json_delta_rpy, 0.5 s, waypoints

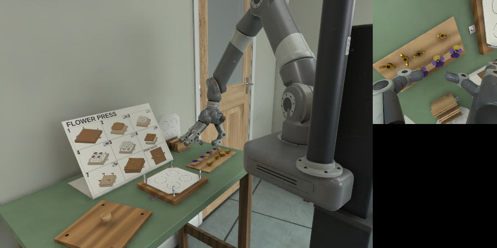R 533 -25 876, -1 22 -98, 23 95 21, 44, tips 0 -36 158, 30 119 162, 0 31 160, -30 120 161. Base. Camera -293 671 1279, 79 -55 -27, -58 -81 -3

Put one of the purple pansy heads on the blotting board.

{"arm": {"position": {"x": 15.9, "y": -30.4, "z": -27.1}, "rotation": {"roll": -11.1, "pitch": -0.4, "yaw": -5.9}, "grip": 0.28, "thumb": {"thumb_x": 0.0, "thumb_y": 1.9, "thumb_z": -0.8}, "index": {"index_x": 0.0, "index_y": 5.3, "index_z": -4.4}, "middle": {"middle_x": 0.0, "middle_y": 0.3, "middle_z": 0.0}, "ring": {"ring_x": 0.0, "ring_y": 5.9, "ring_z": -4.6}}, "base": {"forward": -0.1, "left": 0.0, "turn_left": 0.0}}
